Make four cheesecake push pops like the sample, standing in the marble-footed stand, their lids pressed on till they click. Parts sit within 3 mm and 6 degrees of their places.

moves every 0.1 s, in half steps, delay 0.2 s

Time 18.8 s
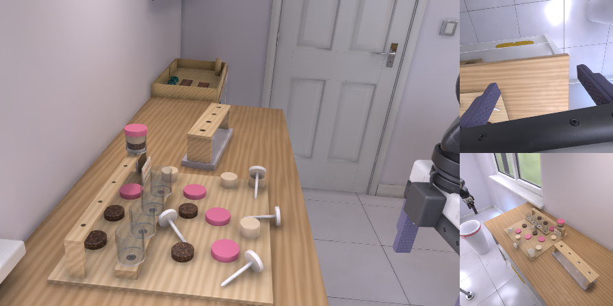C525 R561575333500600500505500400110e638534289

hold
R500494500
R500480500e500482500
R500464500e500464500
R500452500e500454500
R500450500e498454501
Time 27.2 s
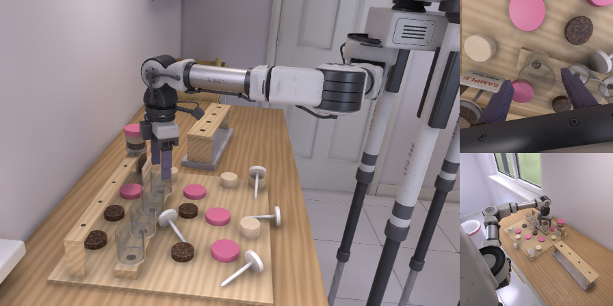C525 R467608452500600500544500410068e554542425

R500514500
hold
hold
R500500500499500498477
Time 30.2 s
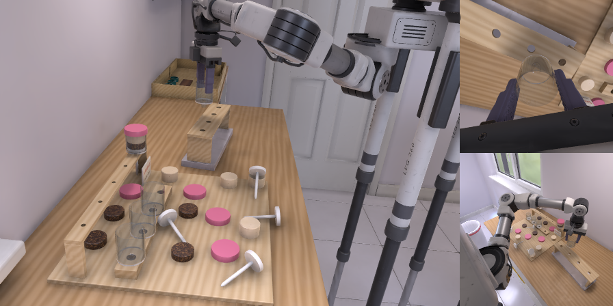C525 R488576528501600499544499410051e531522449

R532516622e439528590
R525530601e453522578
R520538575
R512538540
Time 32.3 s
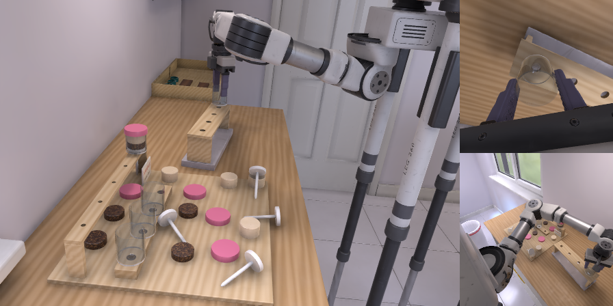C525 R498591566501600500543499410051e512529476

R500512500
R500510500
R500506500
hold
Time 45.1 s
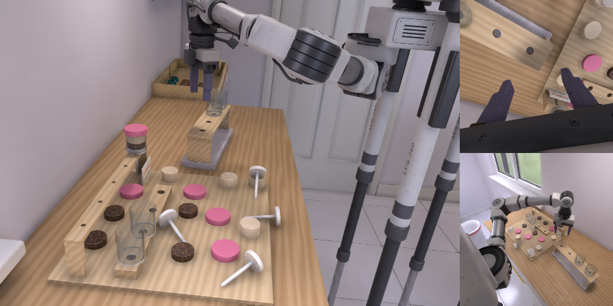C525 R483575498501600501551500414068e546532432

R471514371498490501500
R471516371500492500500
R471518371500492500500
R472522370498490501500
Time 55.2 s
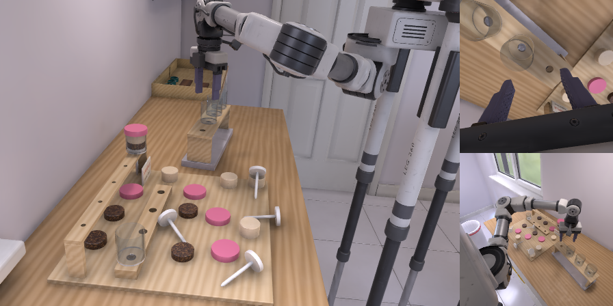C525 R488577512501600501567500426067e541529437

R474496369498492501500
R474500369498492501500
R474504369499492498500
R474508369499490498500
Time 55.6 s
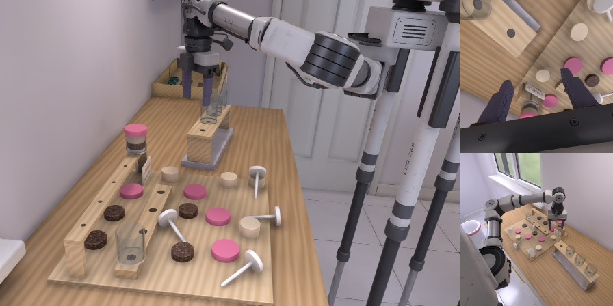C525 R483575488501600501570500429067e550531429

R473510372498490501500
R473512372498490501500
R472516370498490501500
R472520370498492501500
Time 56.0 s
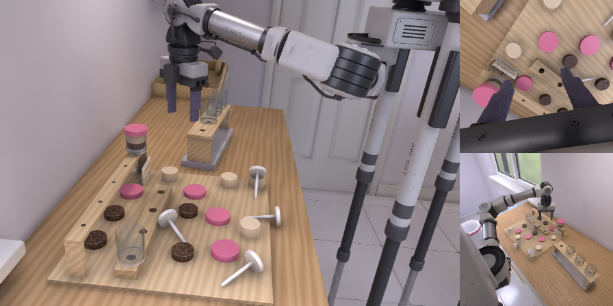C525 R477577460501600501575500433067e558534424

R473524372498492501500
R473526372498492501500
R473530374498492501500
R473536374498492501500
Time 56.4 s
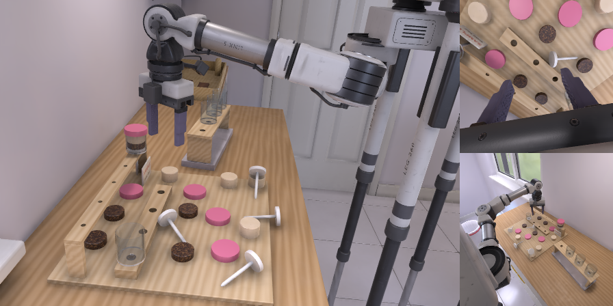C525 R472581433501600501579500438067e560537423

R472542380498494501500
R474548388498496501500
R478554412498496501500
R484556436
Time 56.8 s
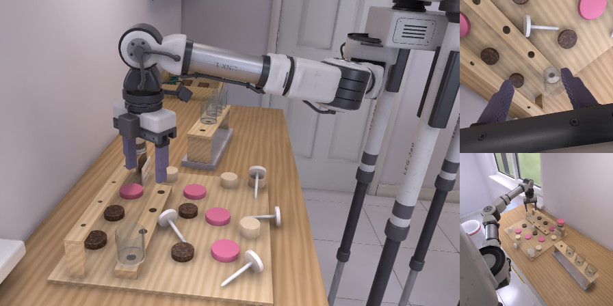C525 R466590403502600502582500443067e550542427

R490544466
R494530487
R496514498
R497506499
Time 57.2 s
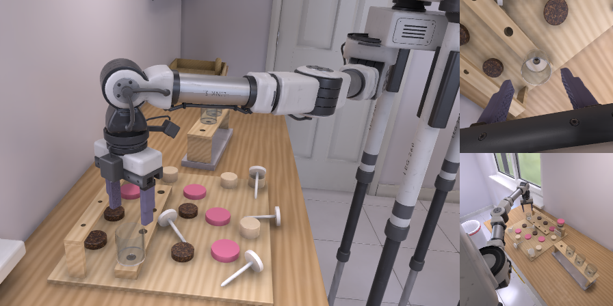C525 R464599392502600502583500444067e544546430

hold
hold
hold
hold
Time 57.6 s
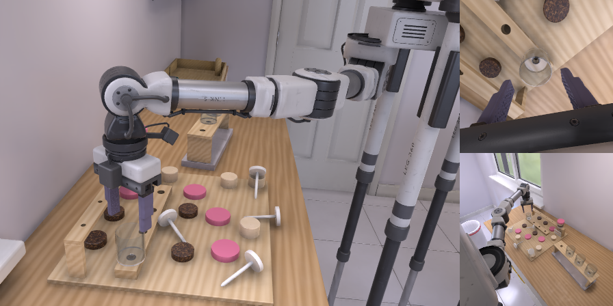C525 R463601391501600501583499444067e544547430

R499528503
R499554503
R499560503
R498544501498502501500
R500524500
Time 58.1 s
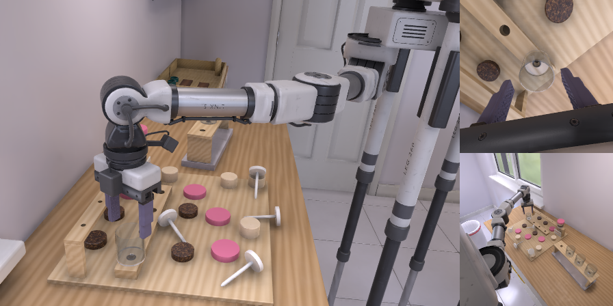C525 R463607392501600501583499444067e544550430

hold
hold
R500500500500500500477
hold
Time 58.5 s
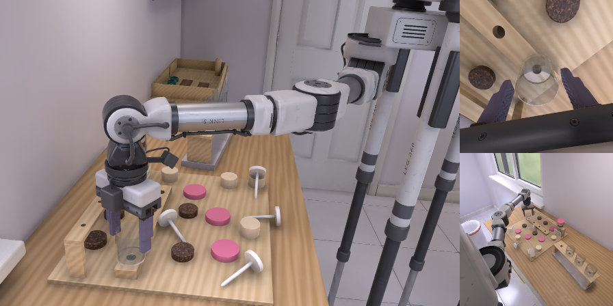C525 R463613392501600500582499443067e545553429

hold
hold
hold
hold
hold
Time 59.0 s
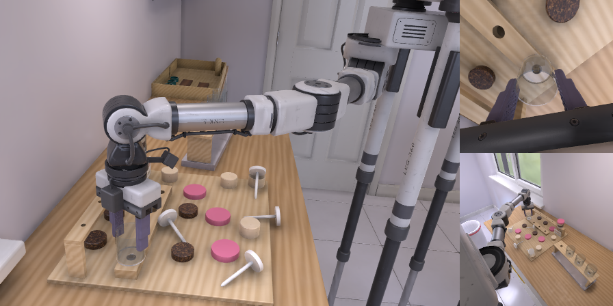C525 R463613392501600500582499443051e545553429

hold
R500486500
R499468503
R501448509
R504438521
R512430552
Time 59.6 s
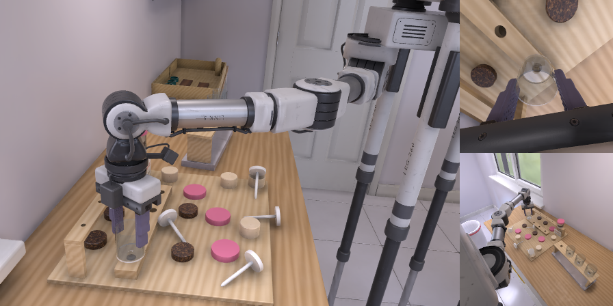C525 R463610392501600500582499443051e545551429

R519428583
R522434607
R525442622
R527450628
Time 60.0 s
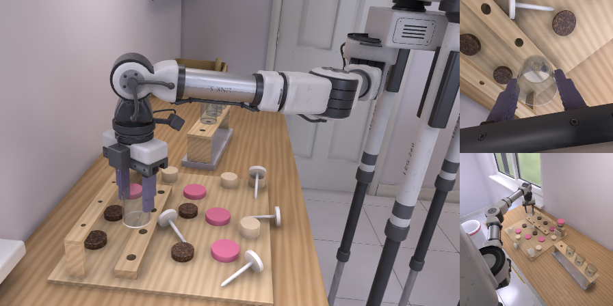C525 R465596402500600499582499443051e552544426

R528458630
R526464631
R527468633
R527472636
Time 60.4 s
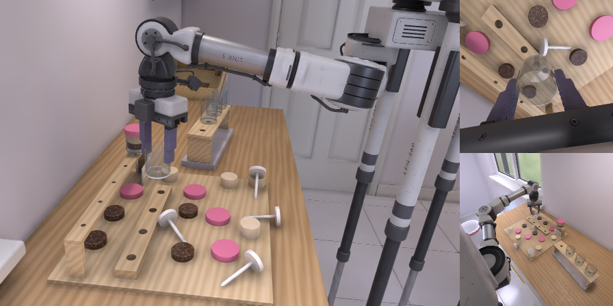C525 R471584428500600499582500443051e560538423

R527476636
R527480636
R528484637
R528490637
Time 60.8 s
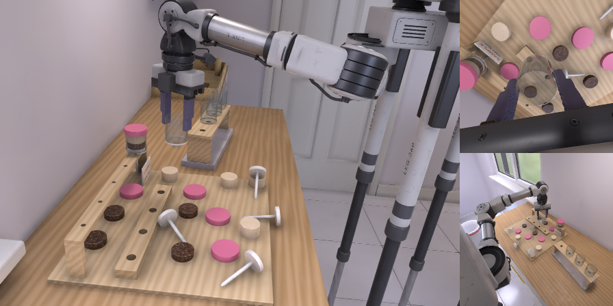C525 R476578456500600500582500443051e560533424

R528496637
R527506636
R525516629
R520530607
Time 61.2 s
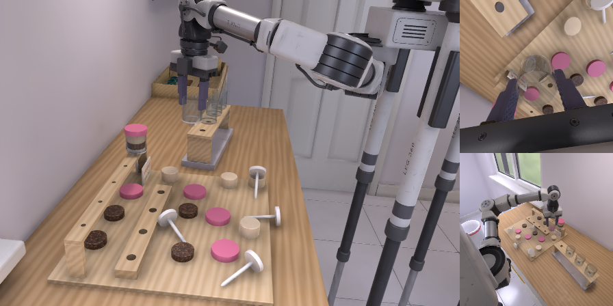C525 R483576485500600500583500444051e552529429

R515540578
R508540545
R503530519
R501516504
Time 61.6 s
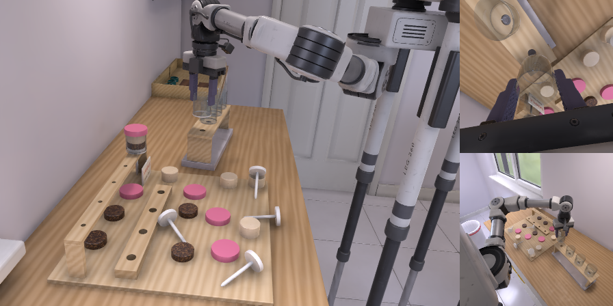C525 R487581507500600500583500444051e542529436

R500506500500500500500
hold
R500500500
hold
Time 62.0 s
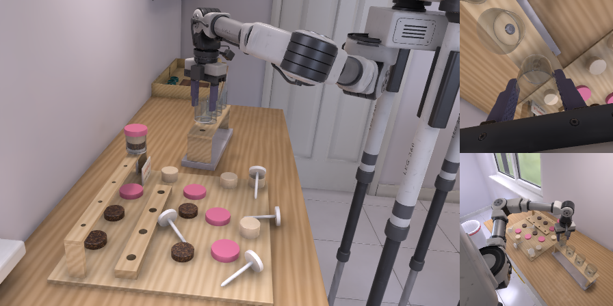C525 R488585510500600500583500444051e540531436

R500504500
R500508500
R502512499
R501512497
R499512498
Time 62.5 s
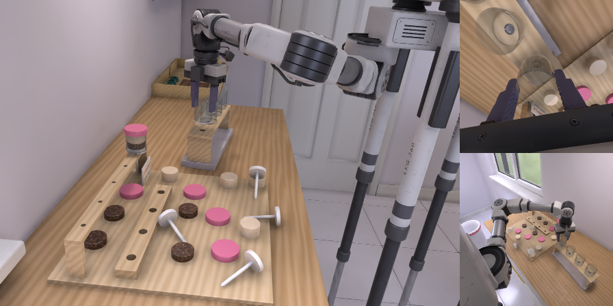C525 R488586510500600500583500444051e540531436

R500512500
R500512500
R500510500
R500510500
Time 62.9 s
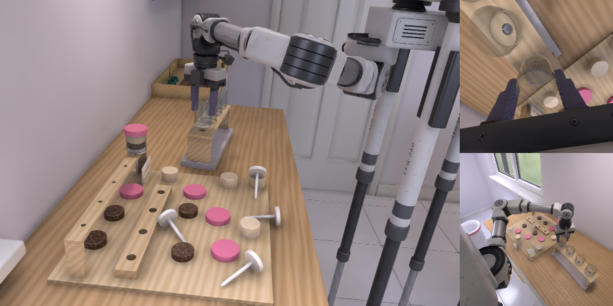C525 R488589510501600500582500443051e540532436

R500512500
R500512500
R500512500
R500510500
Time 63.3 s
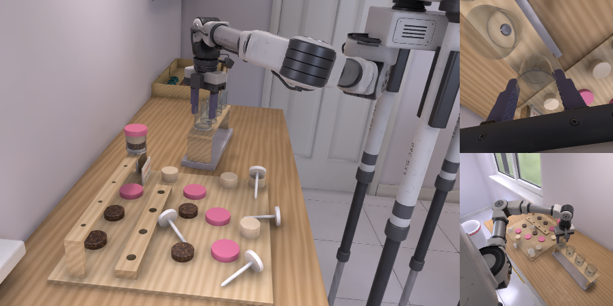C525 R488591510500600500582500443051e540534436

hold
hold
R500504500500500500513
hold
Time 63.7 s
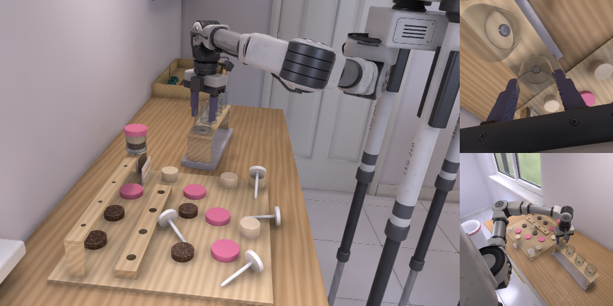C525 R488593510500600500582500443051e540534436

hold
hold
hold
hold
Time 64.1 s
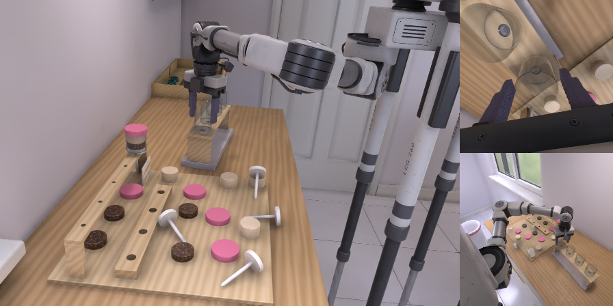C525 R488594510500600500582500443064e540535435

R499484498
R499466498
R500454500
R501452502
R500460500
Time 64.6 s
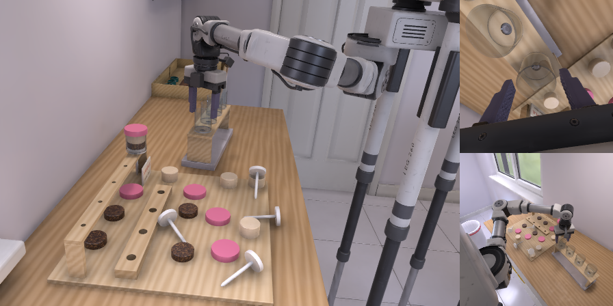C525 R488589509500600500582500443064e540533436

R500470500
R500484500
R500494500
hold
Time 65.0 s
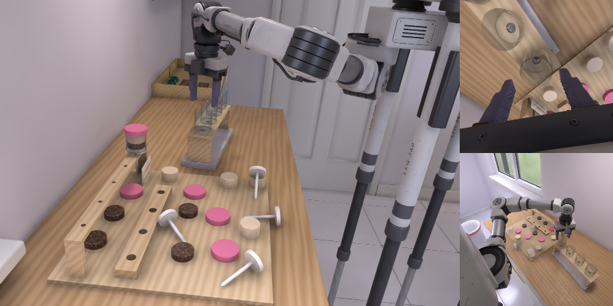C525 R488581510500600500583500444064e541529436

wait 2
B499498507
B497495518
B495490532
B493487543
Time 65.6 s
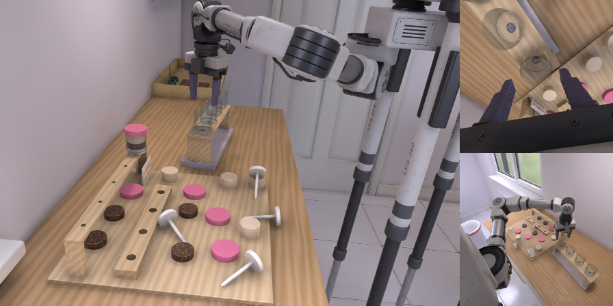C525 R488581509500600500583500444064e541529436

B492483554
B491481563
B491479570
B490478573
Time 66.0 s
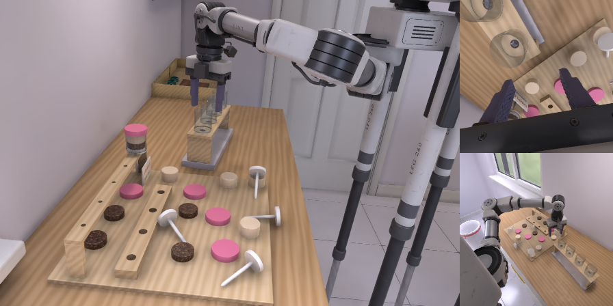C525 R491581494500600500589500454064e553529428

B489477575
B489477574
B490478571
B491480566
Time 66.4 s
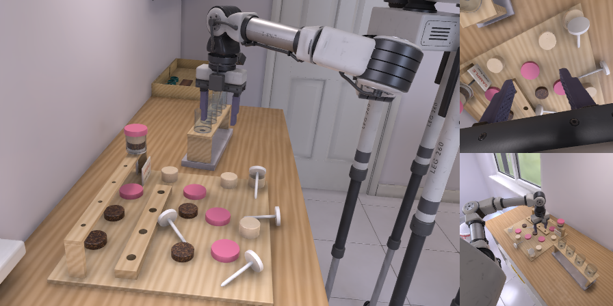C525 R501581468500600500597500474064e575529417

B492482559
B493485549
B495489537
B497493524
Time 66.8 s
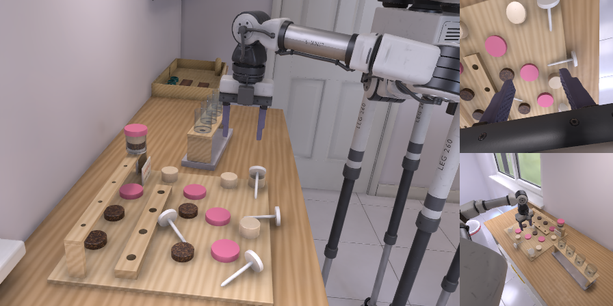C525 R514581447500600500600500494064e598529412

B498497511
hold
hold
hold
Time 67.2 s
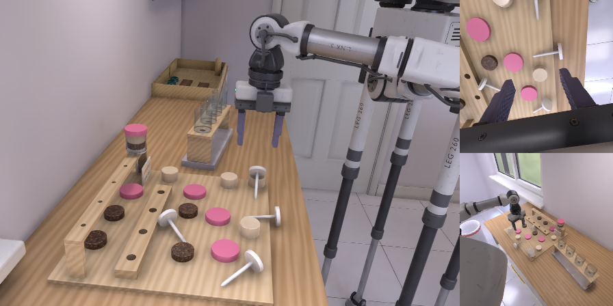C525 R521581440500600500600500502064e607529411

hold
R501490502500498500500
R502478506500492500497
R502476518496478501500
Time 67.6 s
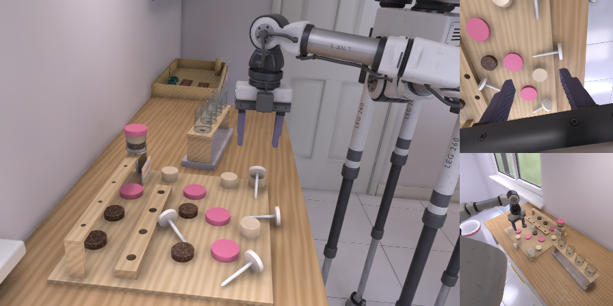C525 R521580440500600500600500502064e607528411

R504482531494460502500
R506492539494444502500
R507502543492432503500e488480508
R506510542492428505500e483494504
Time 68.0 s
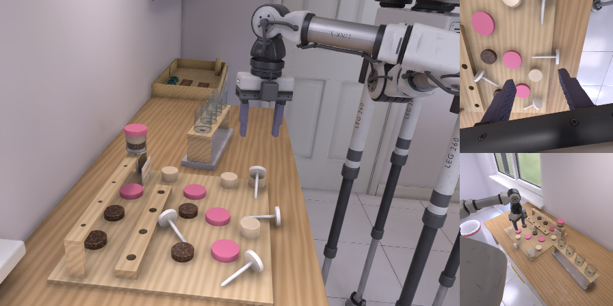C525 R522576444500600497597501523061e606524413

R506512539492426505500e483492504
R506514534491426508500e478504500
R505516533491426508500e477502501
R505518530492426510500e477504501
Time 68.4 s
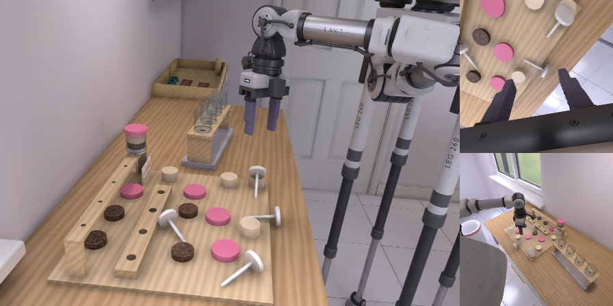C525 R523578453500600490572507569061e603520414

R504518528492426513500e475506502
R503518527493426514500e476496506
R503518527493426514500e473498506
R505520526491426515500e468510502
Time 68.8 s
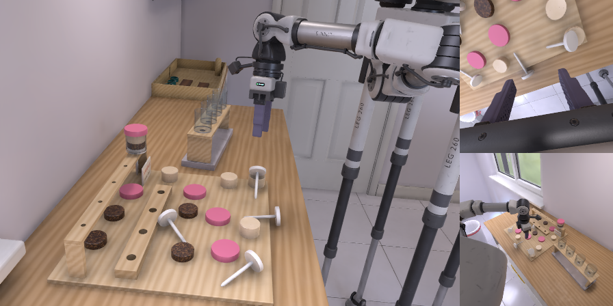C525 R524582459499599483525516595061e598521414

R505522526492428517500e468504506
R504524524492428517500e472486511
R504524524492428520500e466500510
R504526524493428522500e463518505
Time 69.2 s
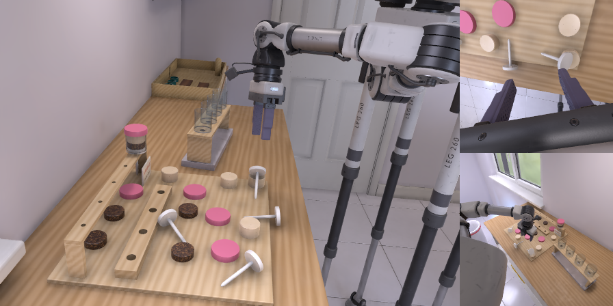C525 R525586465498597477471522593061e592522415

R504528524493428522500e461514506
R503532522493428522500
R503534522492430524500
R503538519493432526500
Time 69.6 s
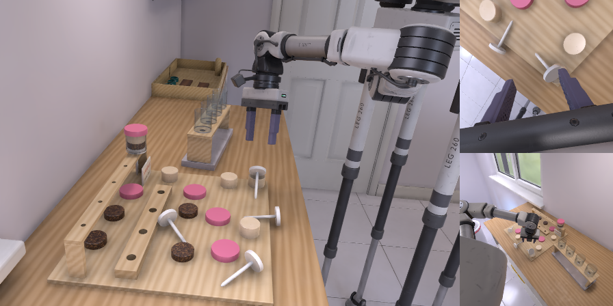C525 R526592470498595470425519564061e584523417

R504540517492438524500
R503540512494450520500
R502538511497462517500
R500534507498478508500
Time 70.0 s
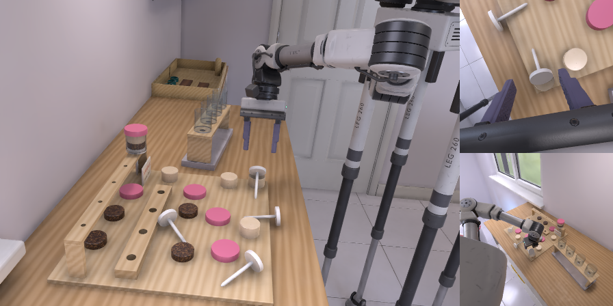C525 R527601474498593463403506522061e576521421

R499528503499492503500
R500516500
hold
hold
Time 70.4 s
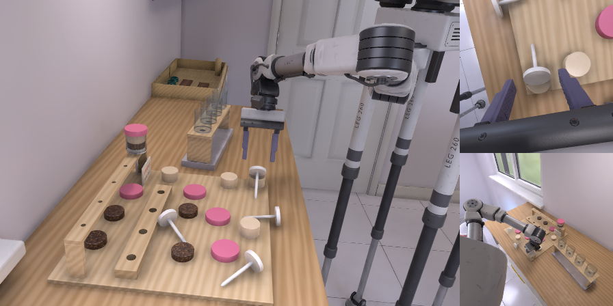C525 R527607475498592462400501508061e571524423

R501518502
R501534502
R501536502
R500528500e494522494
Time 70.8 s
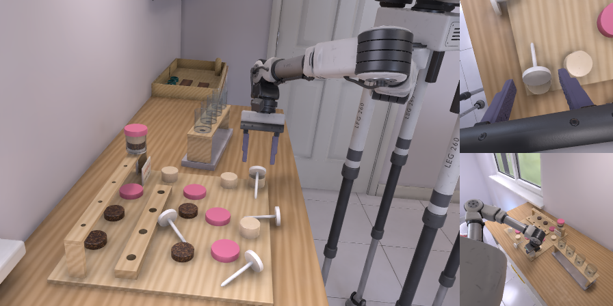C525 R527610475498592462400501508061e570525422

R500516500
hold
hold
R500498500500500500476
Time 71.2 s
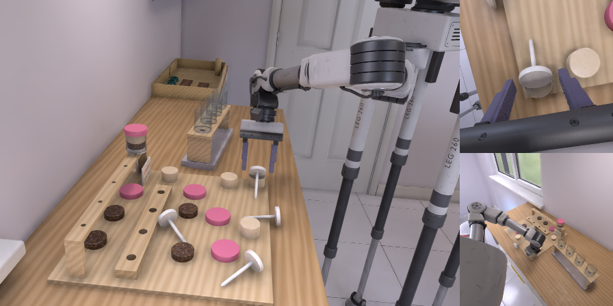C525 R527615475498592462400501508061e568529422

R500500500
hold
hold
hold
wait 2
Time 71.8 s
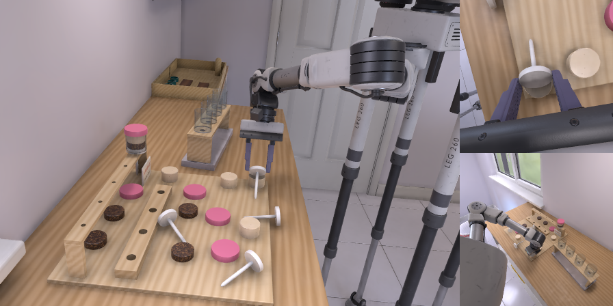C525 R527615475498592462400501508043e568529422

hold
R500486500
R499466503
R494440520506502498500
R486422545512502497500
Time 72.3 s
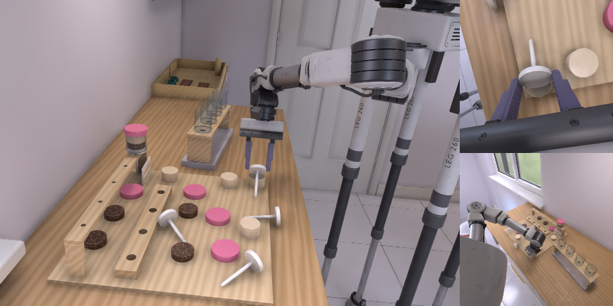C525 R527613475498592462400501508043e568529422

R476414573523502495500
R470414596529504493500
R467418610535506491500
R464424617541508493500
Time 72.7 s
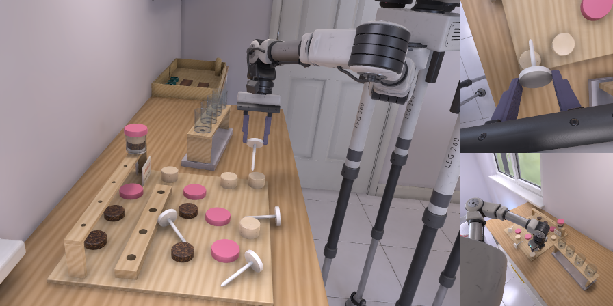C525 R523596487499596473400502510043e568523424

R463430622545508492500e447528528
R462434625545508492500e440536532
R462438628546508494500
R460442629546506494500
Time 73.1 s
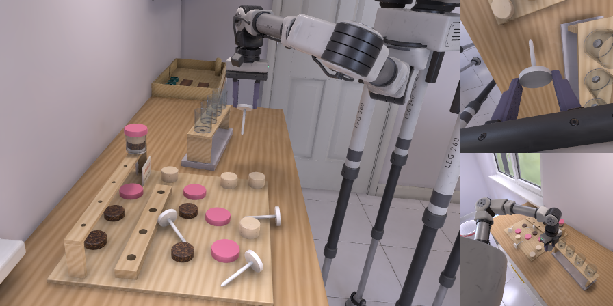C525 R516580511505600502401504516043e558525430

R460446632544506495500
R458450630543506496500
R459458627537506498500e438530569
R460466622529504497500e443526573
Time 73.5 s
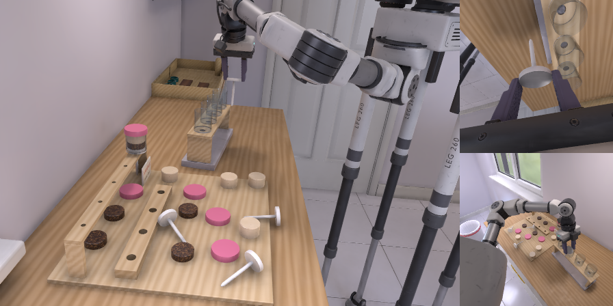C525 R508568539510594532403503522043e545531440

R465484604521502499500e455520566
R473504580512500500500
R483526547506500501500
R493542522
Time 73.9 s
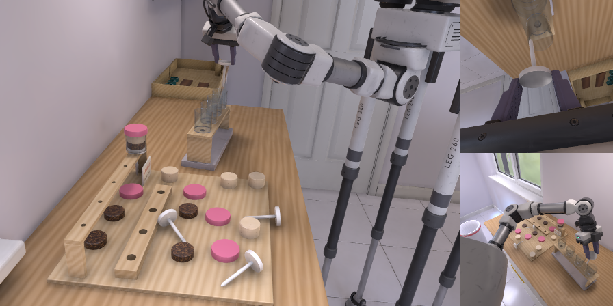C525 R500562562514586549403501526043e533536455

R497560507
R498570501
R500558500
R500536500
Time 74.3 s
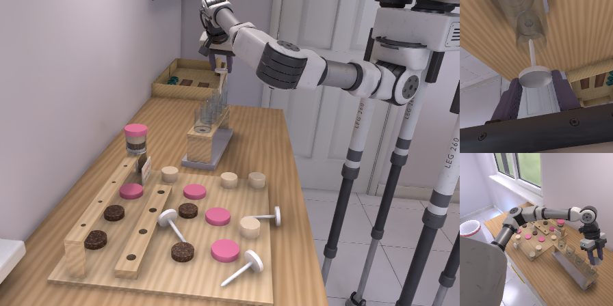C525 R499572567513586550403500526043e531540459

R499518498
R499506498
hold
hold
